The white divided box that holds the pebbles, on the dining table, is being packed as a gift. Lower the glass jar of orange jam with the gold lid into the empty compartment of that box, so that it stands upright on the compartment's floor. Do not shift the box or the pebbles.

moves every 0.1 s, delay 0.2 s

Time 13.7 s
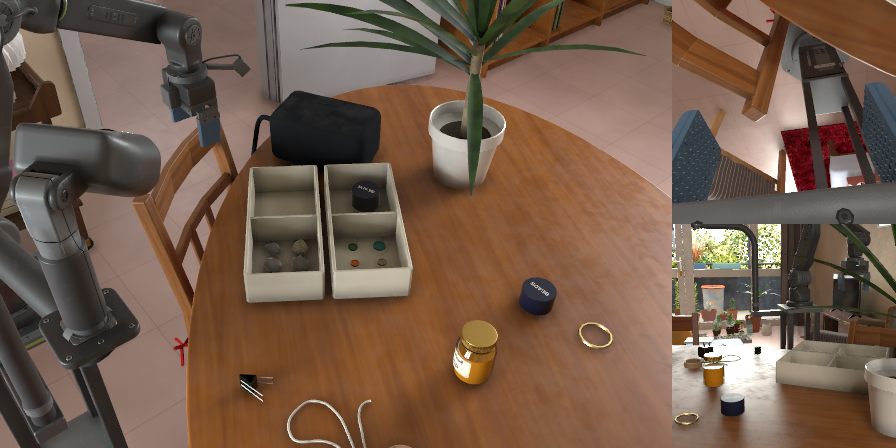C541 R433667509500600500562500422094

hold
R506501496500501499500
R515504489501504498500
R525507481501506497500
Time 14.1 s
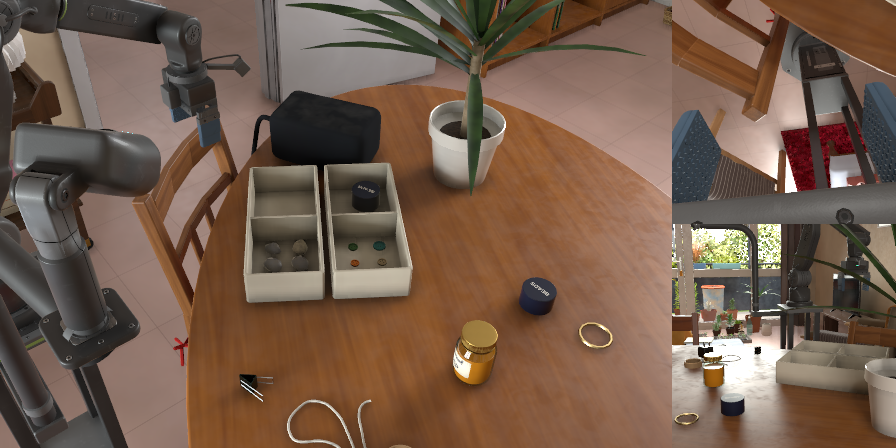C541 R433667509500600500562500422094

R535508475501507496500
R541510471501507495500
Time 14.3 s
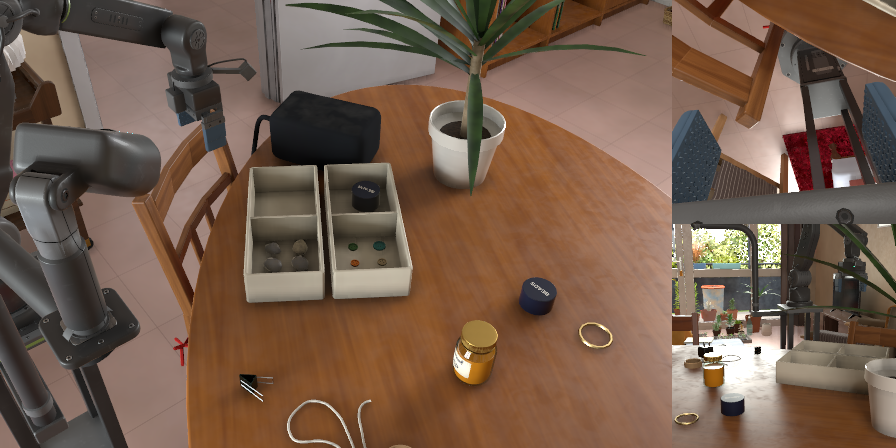C541 R436667507501600500560500420094

R542511469501508495500
R542510469501509494500
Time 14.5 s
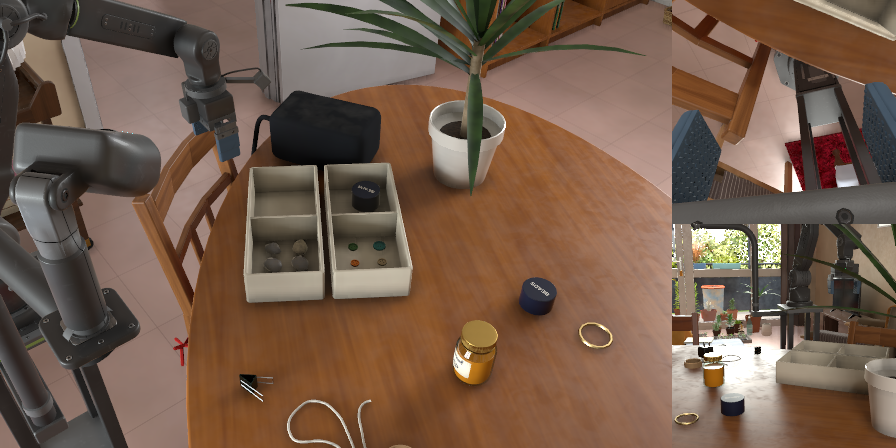C541 R445670500505600501555498416094

R543510469501510494500
R544510469501510494500
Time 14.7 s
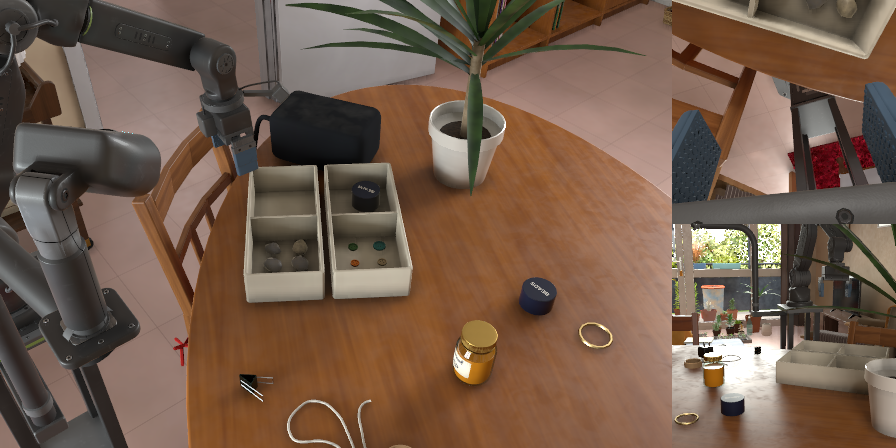C541 R454672494509600502549497413094

R544510468501510493500
R543510469501510493500
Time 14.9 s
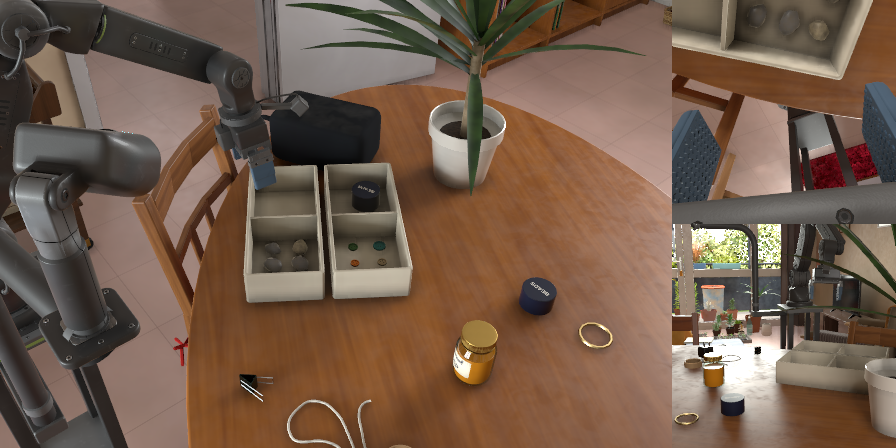C541 R464674487513599502542496410094

R543510469501511493500
R543510469502512492500
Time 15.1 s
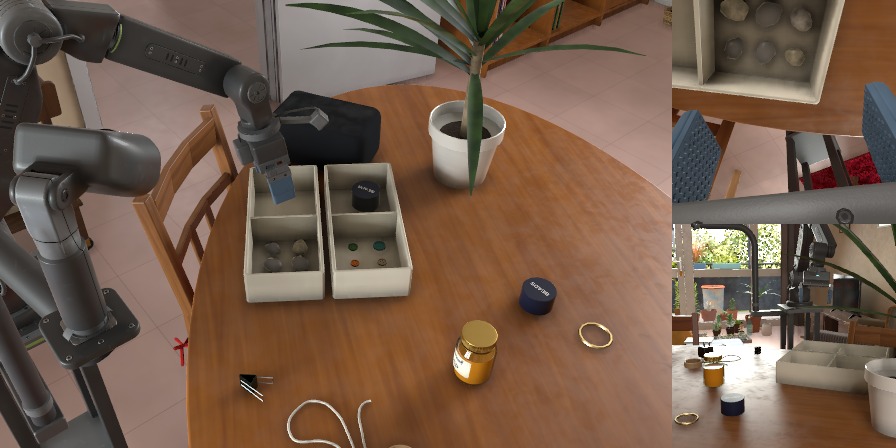C541 R471676482517599502537495407094

R543510469502511492500
R543510469501511493500
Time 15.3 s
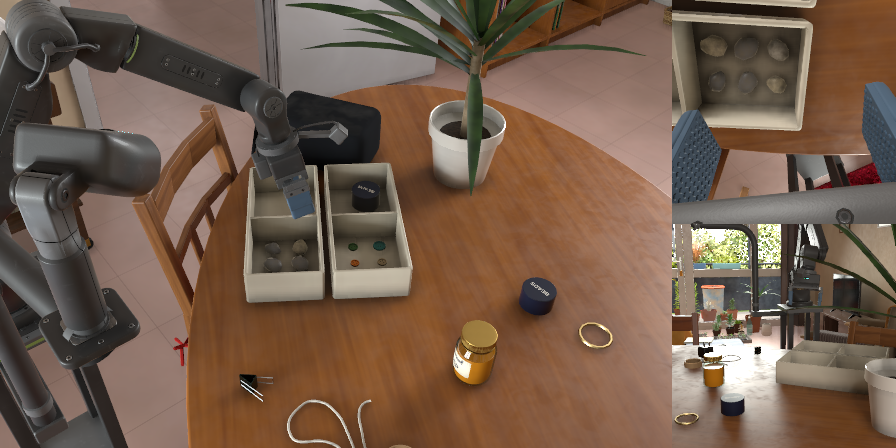C541 R482679473523597501527494404094

R543510468501511493500
R543509468502511493500
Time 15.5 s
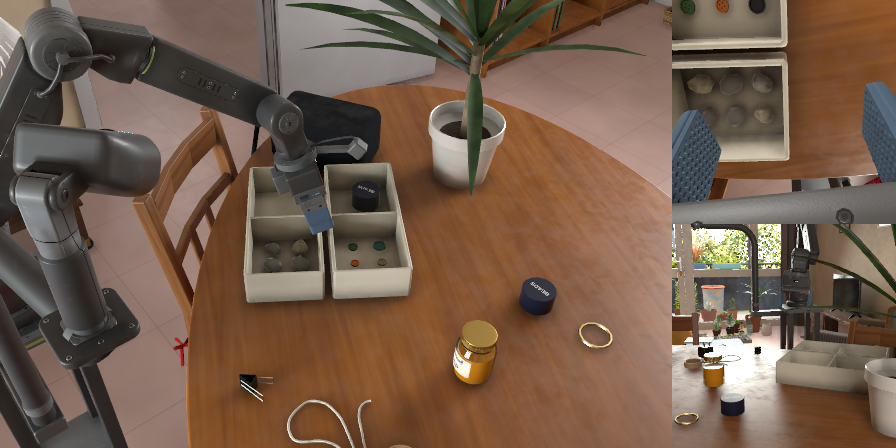C541 R491681466528596500519494402094

R544509469502511493500
R544510469501511493500
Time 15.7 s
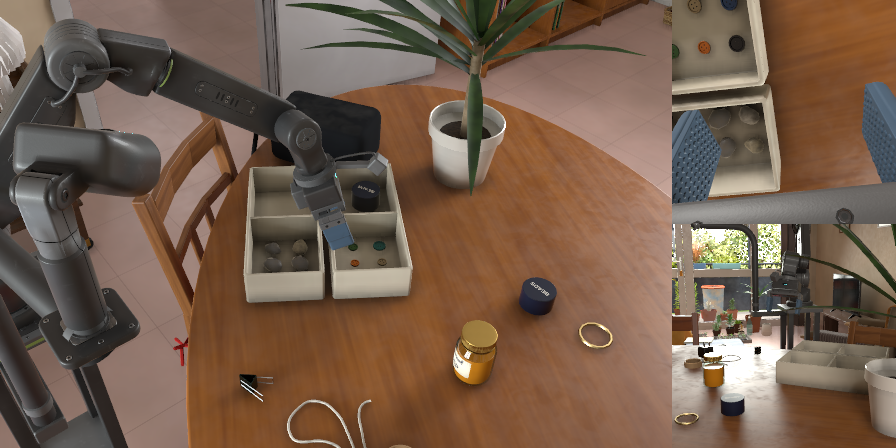C541 R501683459533594498510495401094

R543510469501510493500
R542510469501509494500
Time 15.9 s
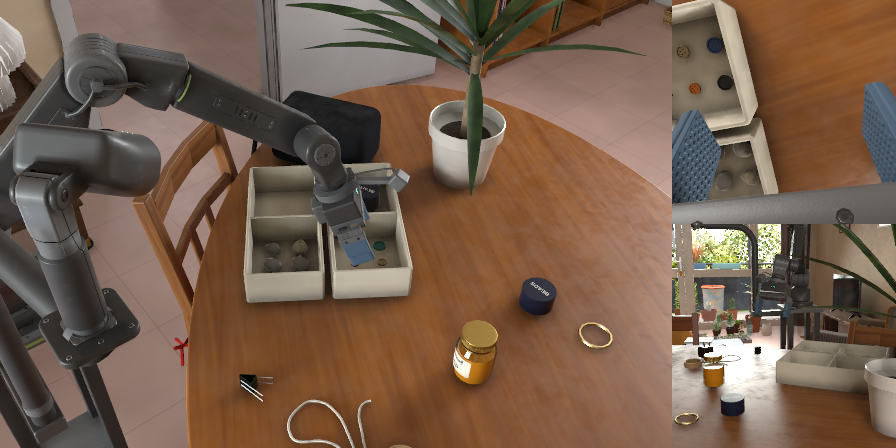C541 R510685452537593497502496400094

R543510469501509494500
R543513470501508495500
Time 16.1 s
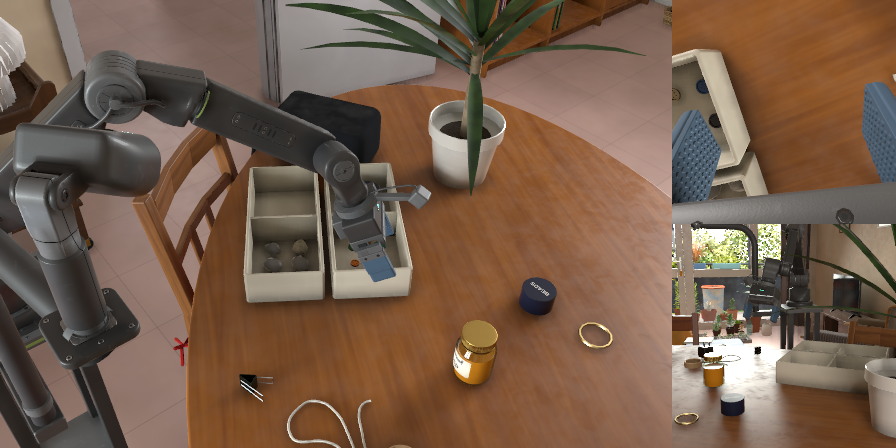C541 R519687445541591495494497400094

R542516471501507495500
R539519475501507495500
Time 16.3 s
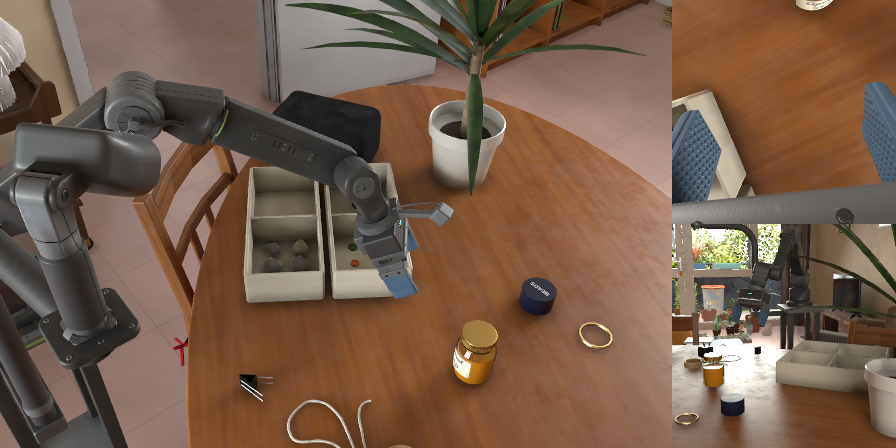C541 R526689440543590493489497401094

R535522480501506496500
R526522487
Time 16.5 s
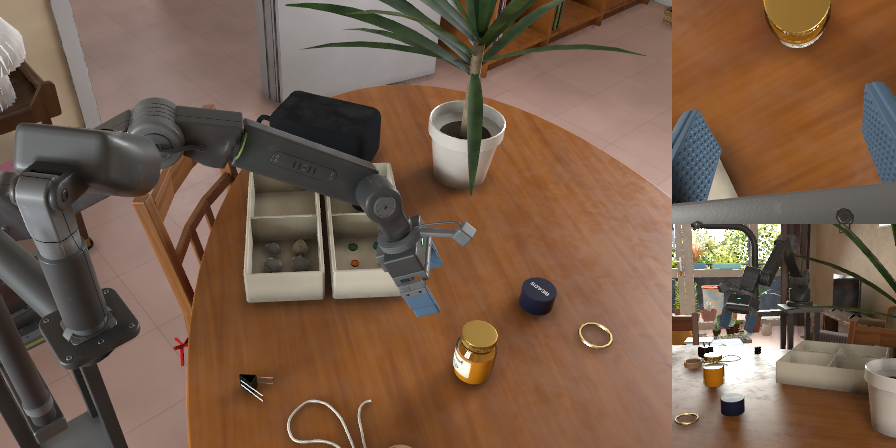C541 R537694432547588491483499402094

R517518493500501499500
R509511498
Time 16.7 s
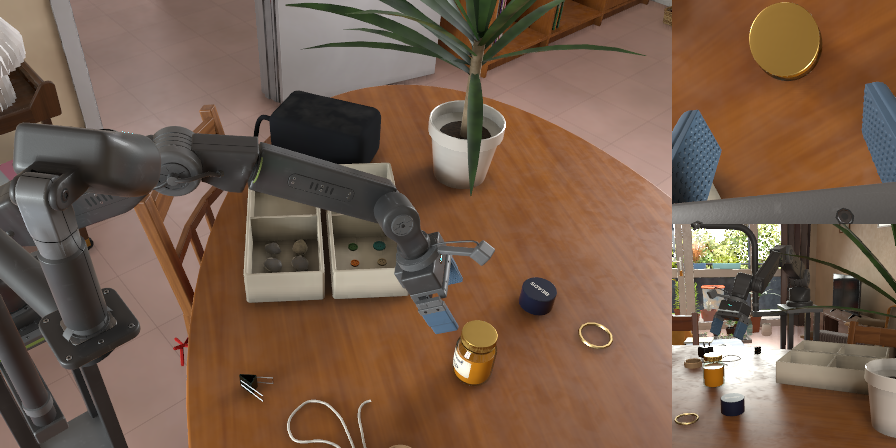C541 R544698428548587490479500402094

hold
hold
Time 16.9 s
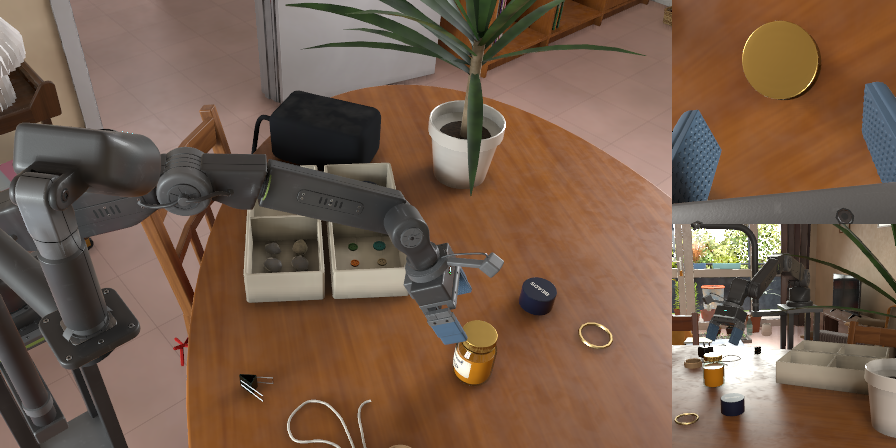C541 R547701427548587489478500402094

hold
hold
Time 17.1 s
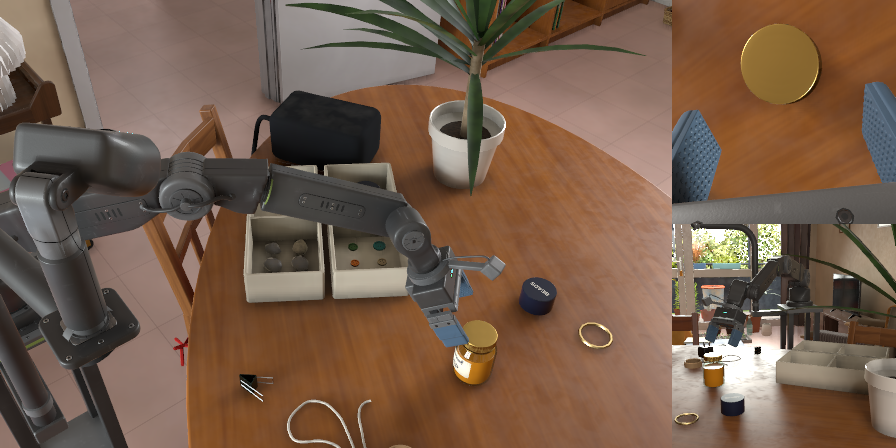C541 R547702427549587489478500402094

hold
R501500501
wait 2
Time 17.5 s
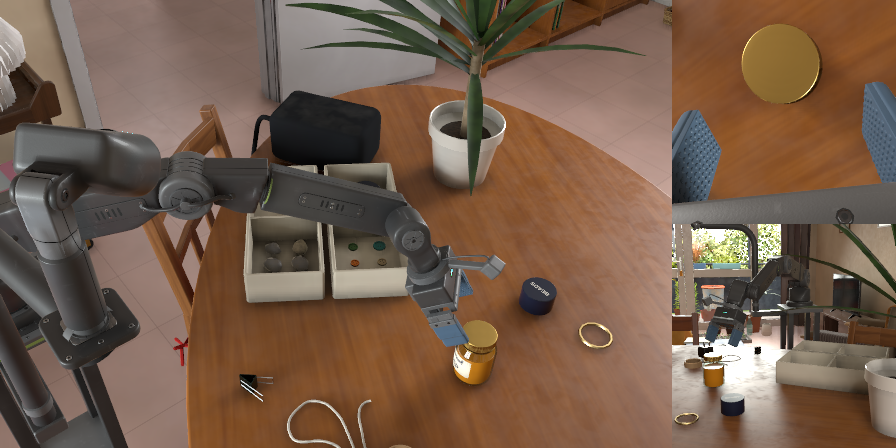C541 R547702427549587489478500402094

hold
R500509499499501495500
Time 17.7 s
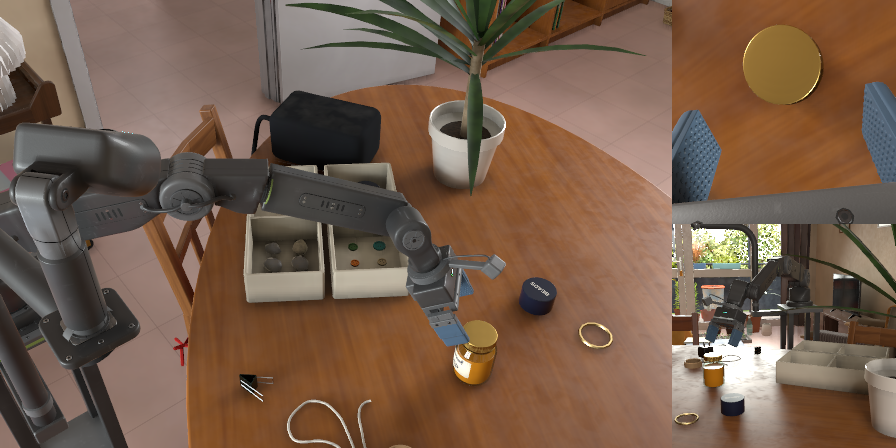C541 R548702427549587489478500402094

R501520499497501490500
R506528499497500487500
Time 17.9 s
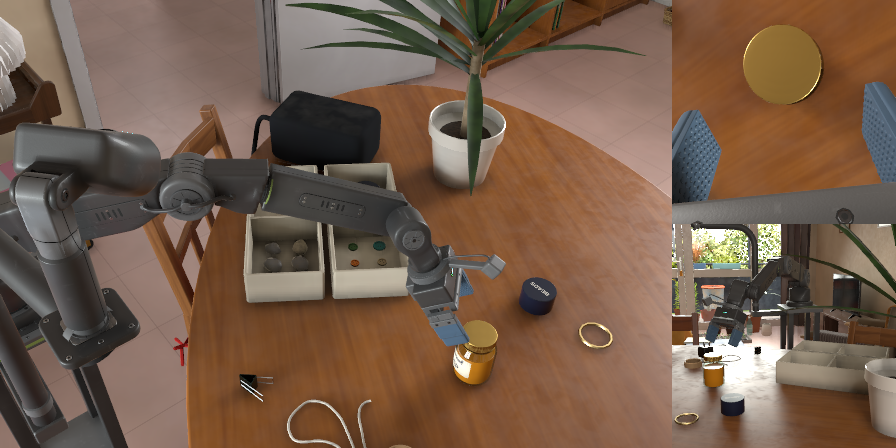C541 R548702427549587489478500402094

R512531497497500486500
R516529496497500488500
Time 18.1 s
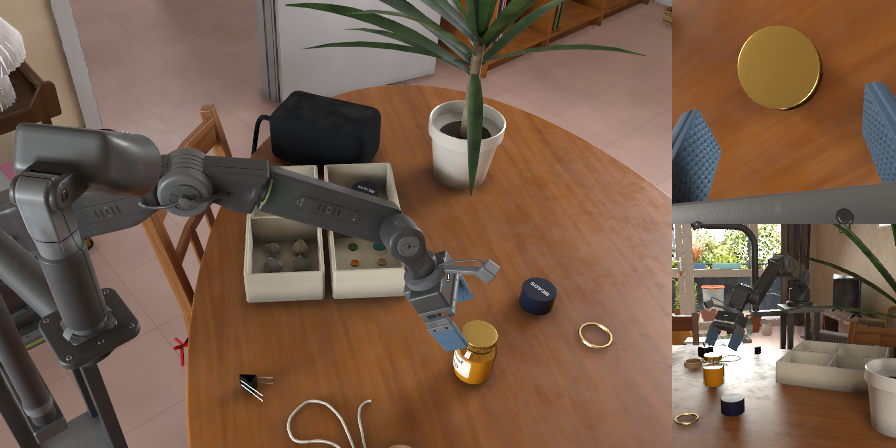C541 R548706427555583487477500403094

R518523497498499490460
R517515496499500493460
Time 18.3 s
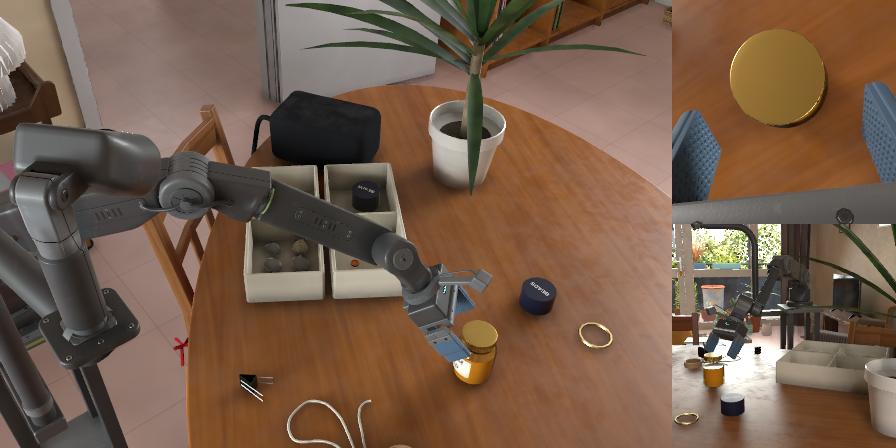C541 R550713426563576485477499403094

R513511496500500497460
R507506498500500499500
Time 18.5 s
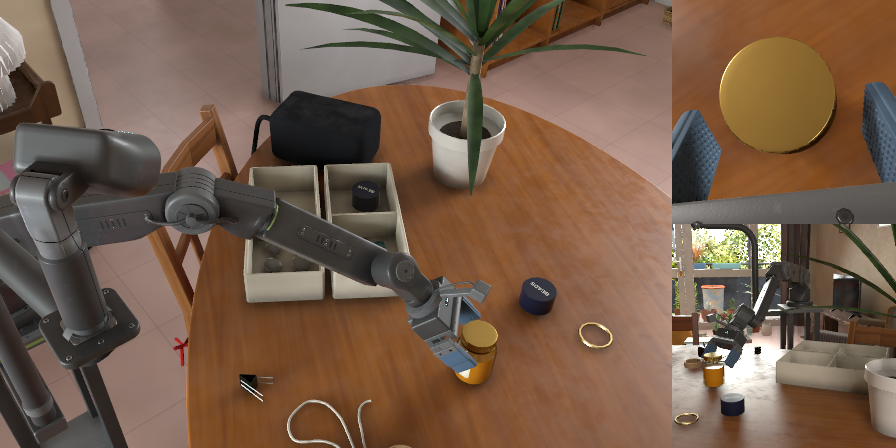C541 R553717426567573484478499403094

R502503500500500500460
R501500500500500500460
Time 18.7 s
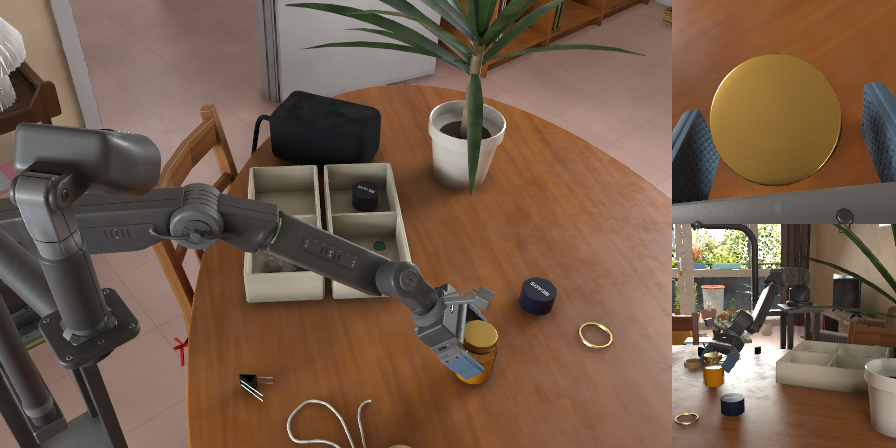C541 R556720425570570484478500403093

R500500500500500500460
R500500500500500500490
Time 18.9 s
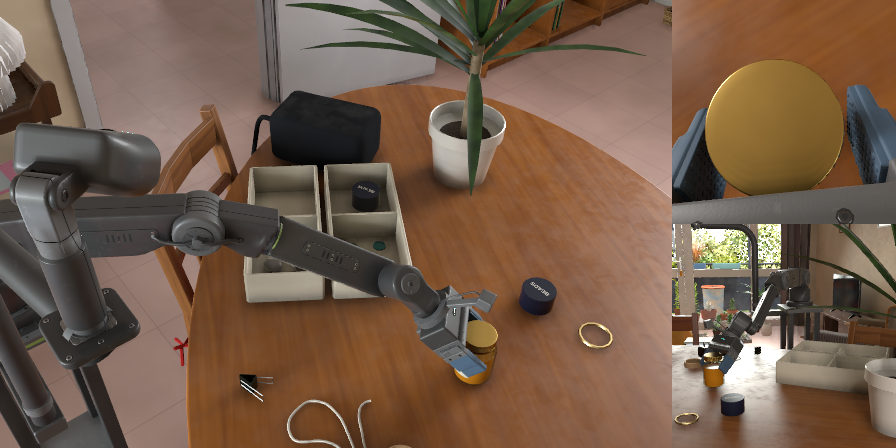C541 R557721425570569484478500402071

R500500500500500500490
R500500500500500500490
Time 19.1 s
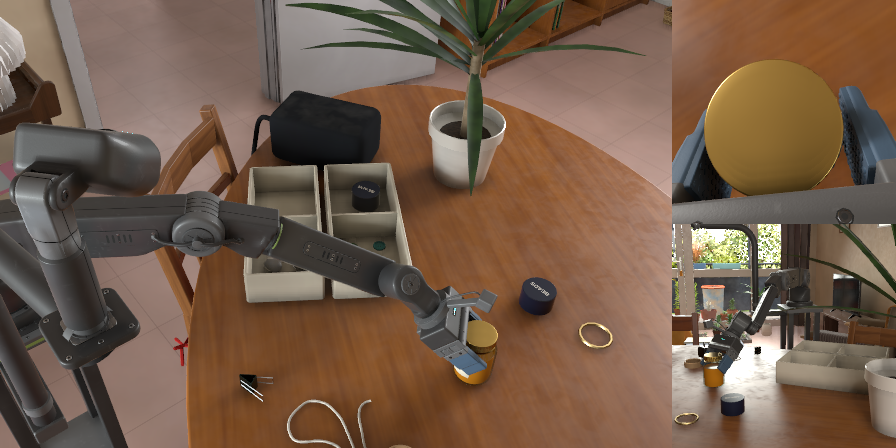C541 R557721425570569484478500402067

hold
hold
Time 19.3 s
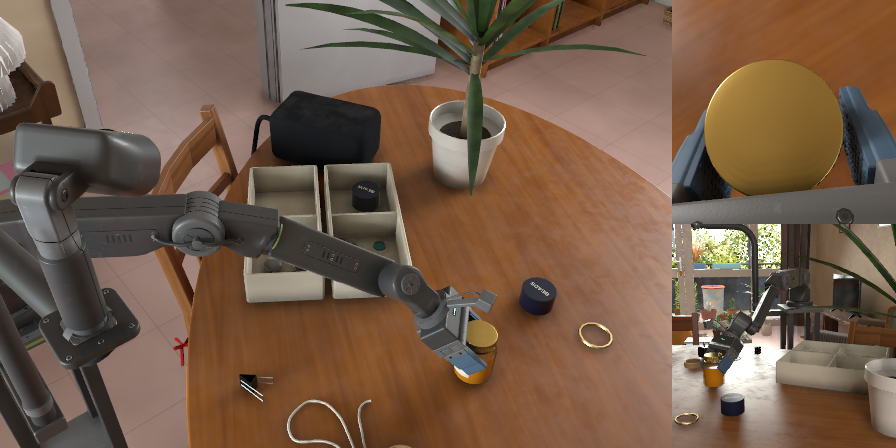C541 R557721425570569484478500402067

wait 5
R500500499
hold
hold
R500488499
R498475500
R492463503
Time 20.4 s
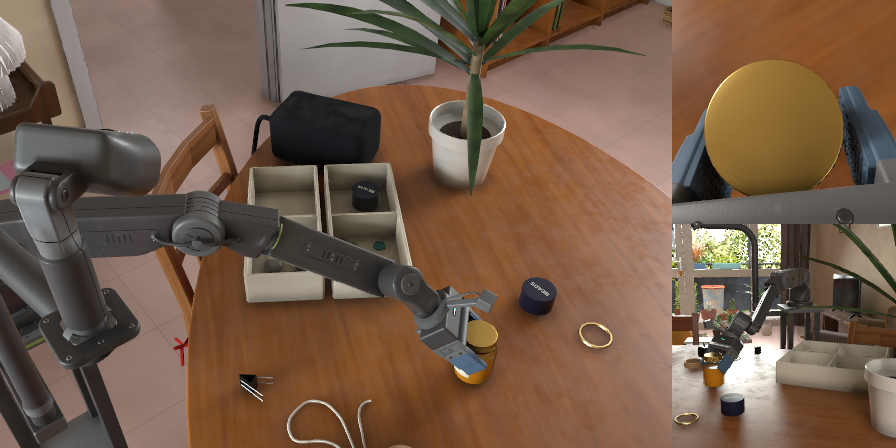C541 R557721425570569484478500402067

R483461505
R480466504
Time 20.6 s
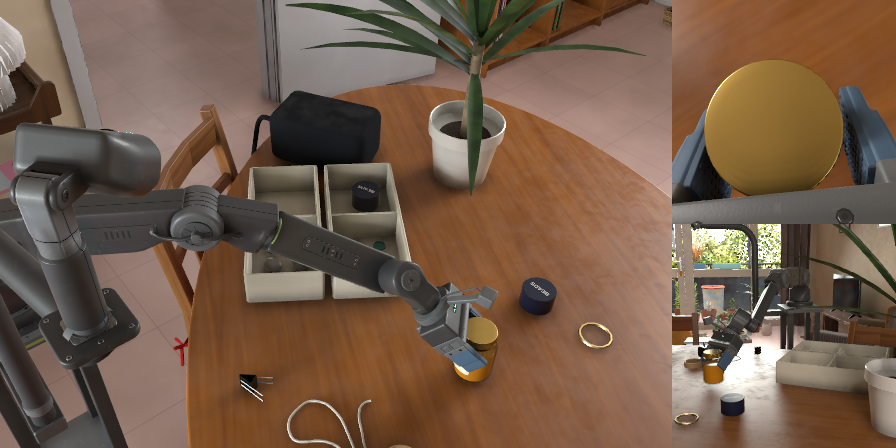C541 R557717425570570484478500402067

R482476504
R489488503
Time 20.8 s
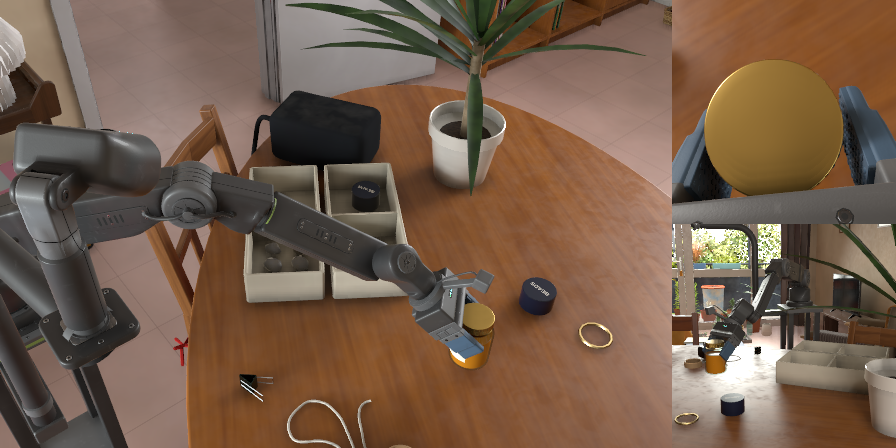C541 R554709426570570484478500402067

hold
hold
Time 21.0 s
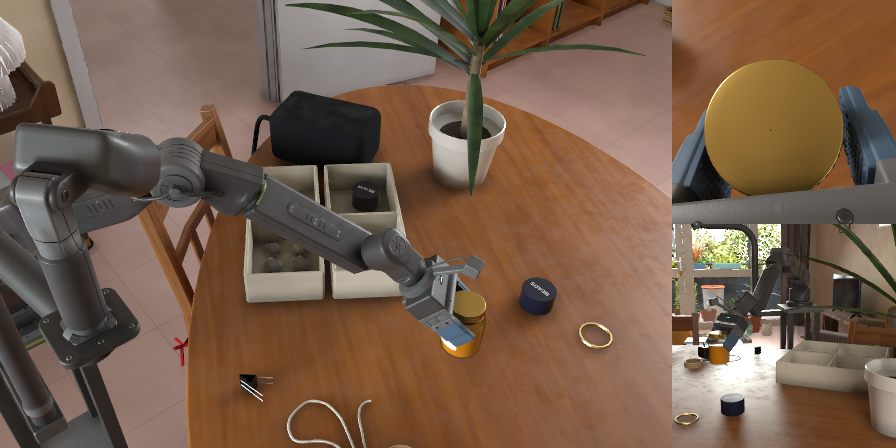C541 R549704426570570484478500402067

hold
R500498500
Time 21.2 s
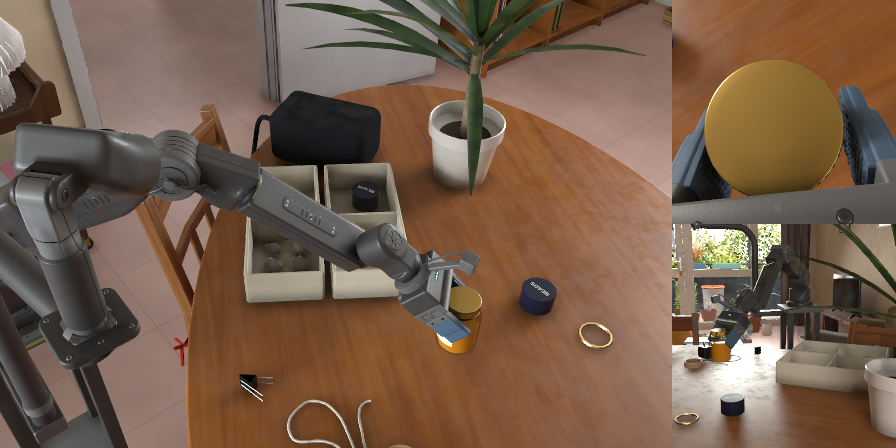C541 R549703427570570484478500402067

R499494501
R497484503
R492477511
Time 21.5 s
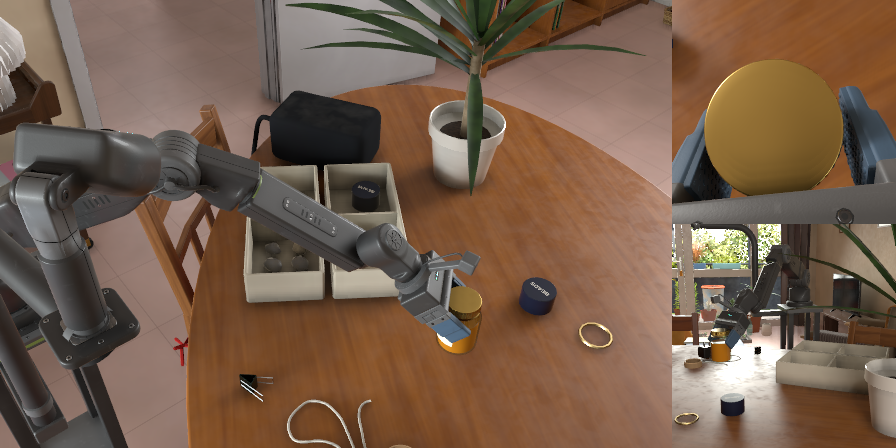C541 R548703427570570484478500402067

R482475524
R473480534
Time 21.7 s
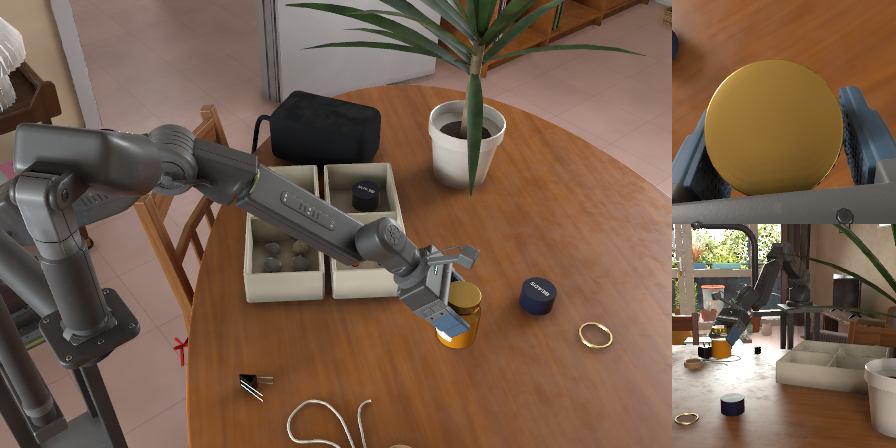C541 R548699428570569484478500402067

R469488540
R467496542
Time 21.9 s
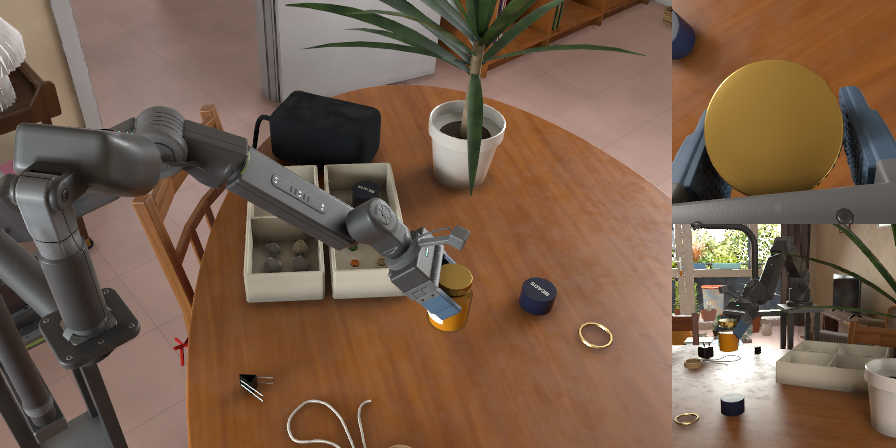C541 R545695432570570484478500402067

R466500544
R466501544
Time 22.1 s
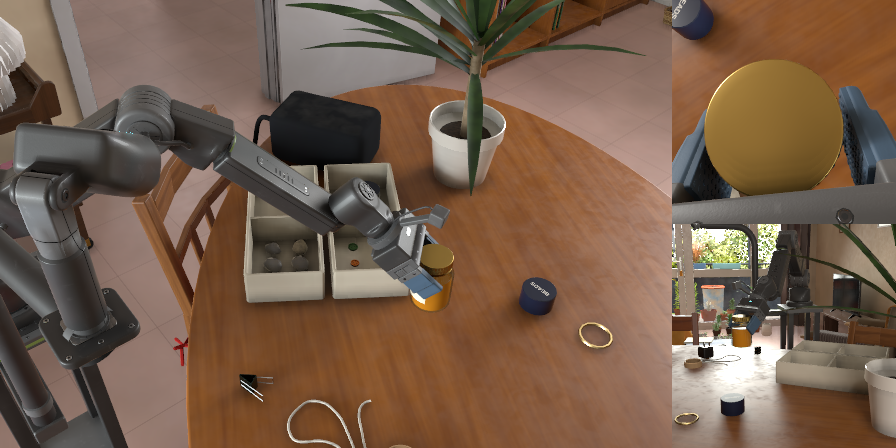C541 R536692443570569484478500402067

R466501544500499500500
R466500543500498500500
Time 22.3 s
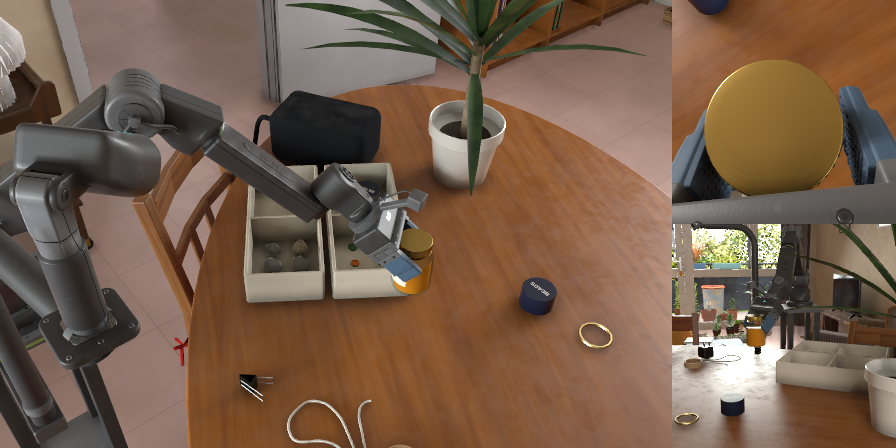C541 R529692452570569484478500402067

R466500544500497500500
R466501544500496500500
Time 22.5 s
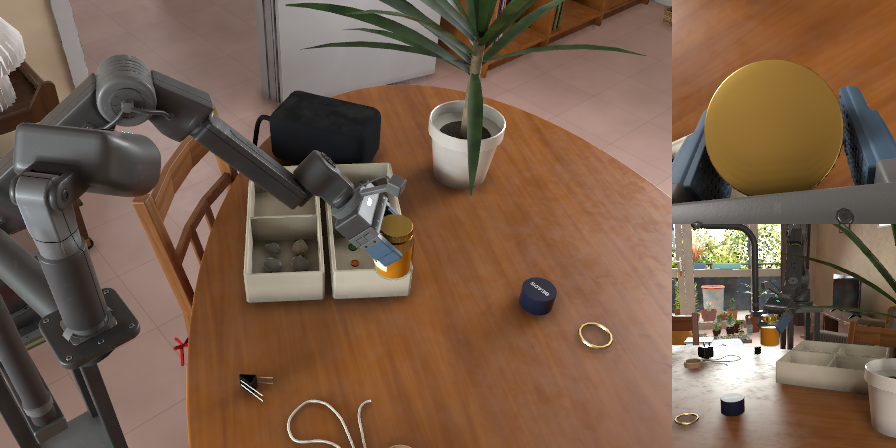C541 R522692462570569485479500402067

R467501544500494500500
R467500544500494500500
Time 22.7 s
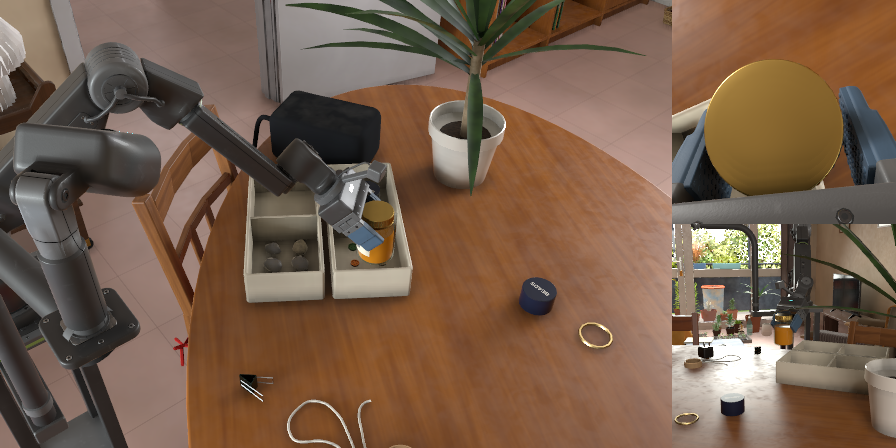C541 R516692469571569486480500402067

R466500544499494500500
R466500544500493500500
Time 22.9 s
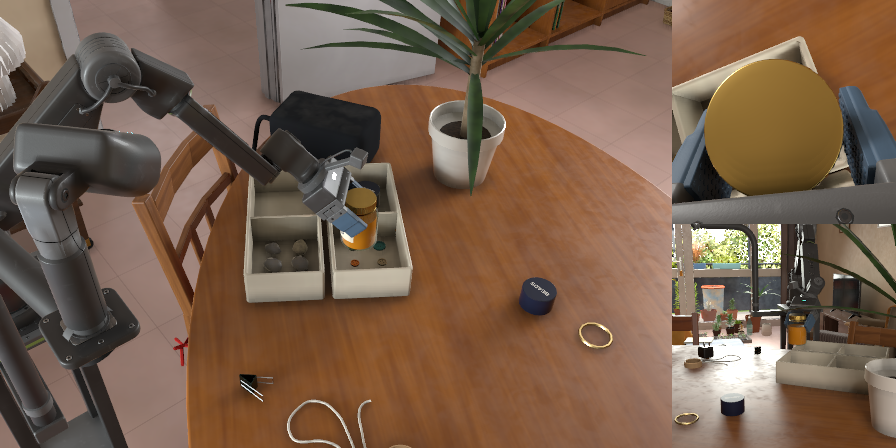C541 R509693478571569489485500401067

R467500544500493500500
R467500544500493500500
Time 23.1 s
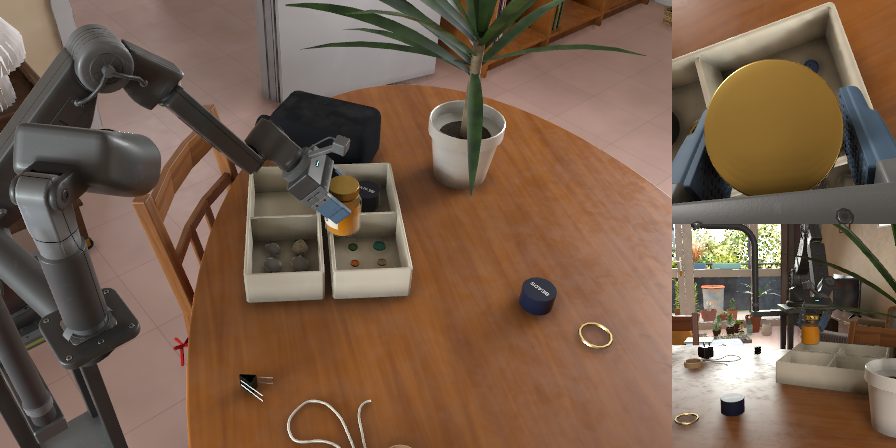C541 R500693490572569493490499400067

R467499544500494500500
R467500543500494500500
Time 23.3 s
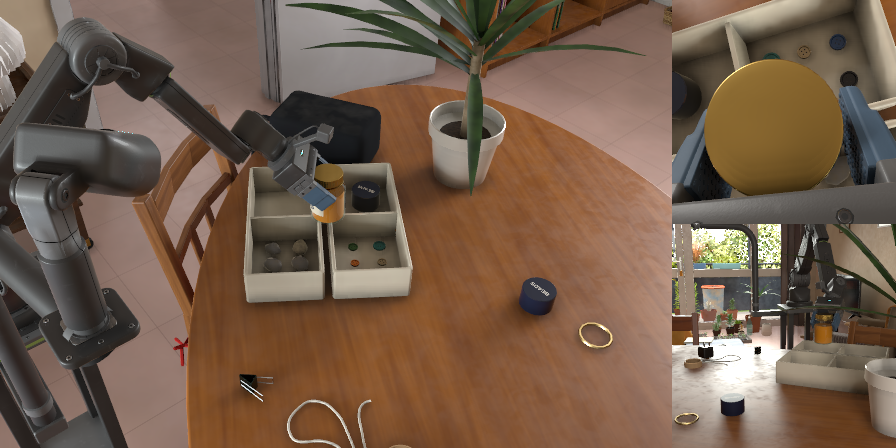C541 R493693500572569496495499400067

R466502544500495500500
R468508541500496500500
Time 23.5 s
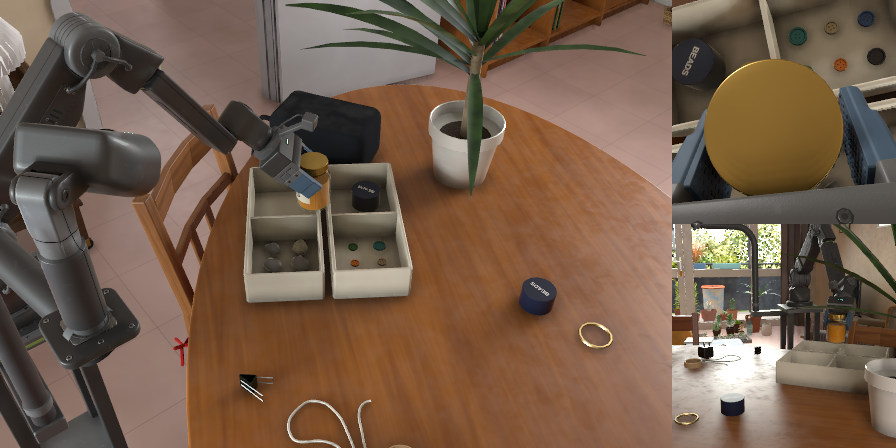C541 R486693509572569499500500400067

R472519537500497500500
R478532528
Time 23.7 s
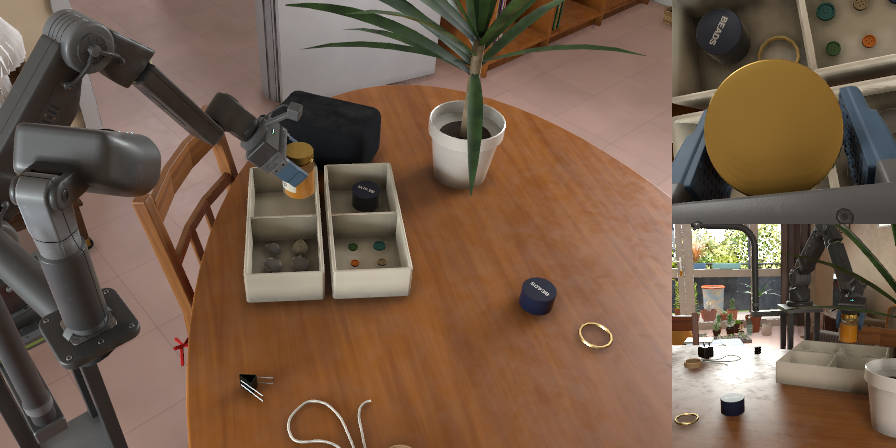C541 R479694519572569502503499400067

R487542516
R495543506
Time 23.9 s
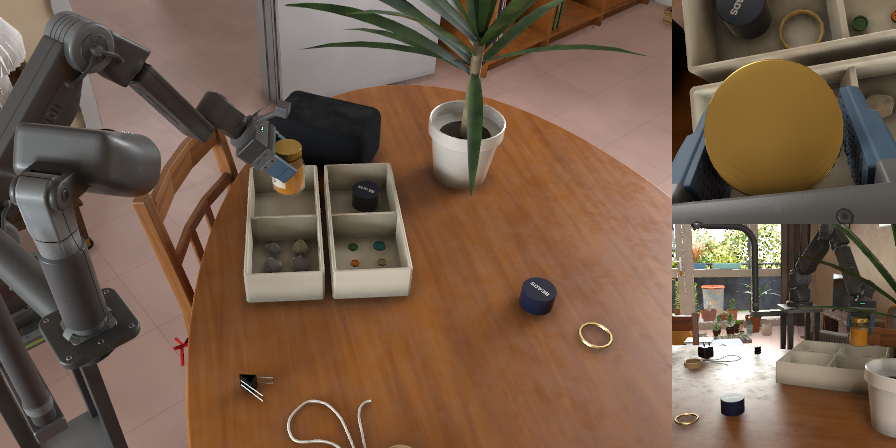C541 R473699526572570503505499400067

R499536501
R500526500
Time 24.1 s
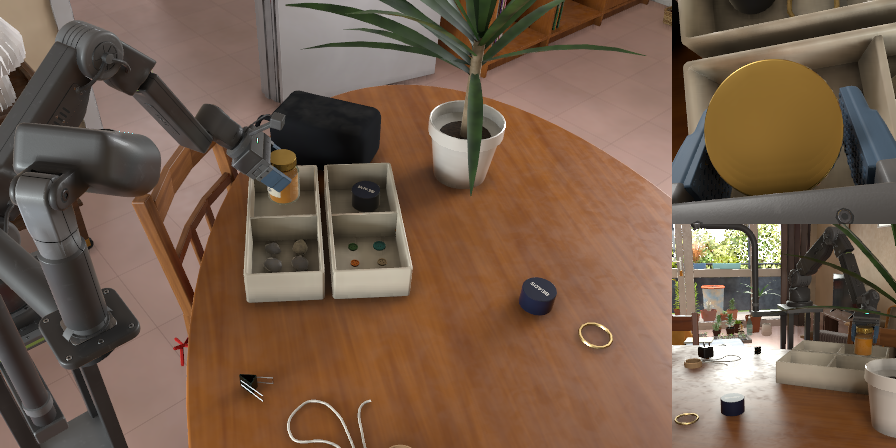C541 R471709529572569503505499400067

R500517500
R500510500
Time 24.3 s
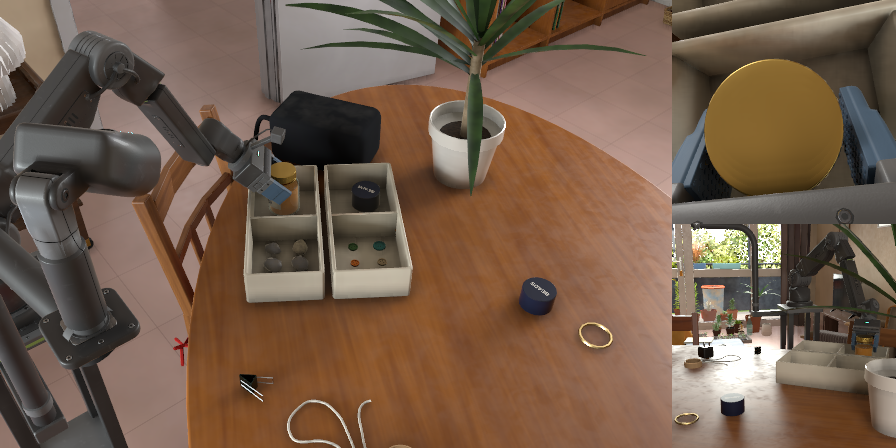C541 R471716529572569503505499400067

hold
R499503499500499500500
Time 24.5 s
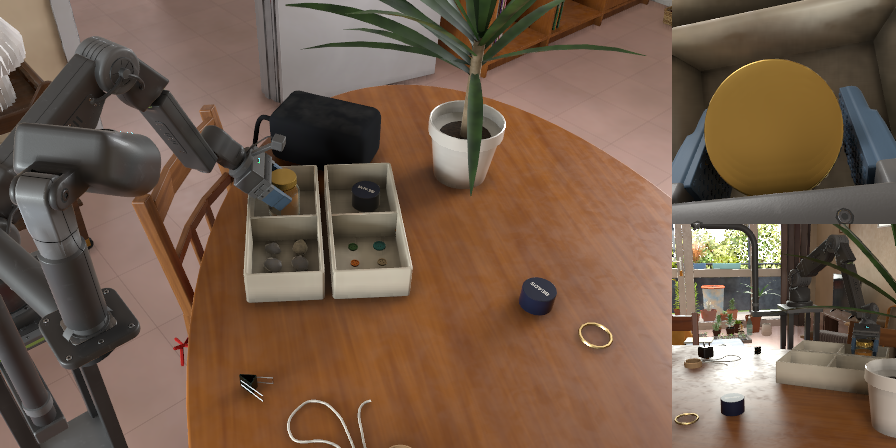C541 R471719529572569503505499400067

hold
hold
